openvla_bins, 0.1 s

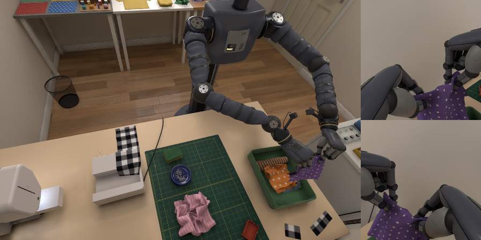R 520 183 735, 48 73 48, 39 31 -87, 0, tips 13 36 125, 17 49 125, 6 45 63, -10 43 56, -22 42 51. L 589 169 750, -33 90 30, -10 -35 93, 0, tips 15 -37 125, 17 -52 126, 7 -45 63, -11 -43 56, -22 -42 51. Base. Camera 1677, 8 -58 -81

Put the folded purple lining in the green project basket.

129 132 125 126 129 129 0 128 128 128 128 128 128 128 128 128 128 128 128 128 128 128 129 132 125 126 129 128 0 128 128 128 128 128 128 128 128 128 128 128 128 128 128 128 128 128 128
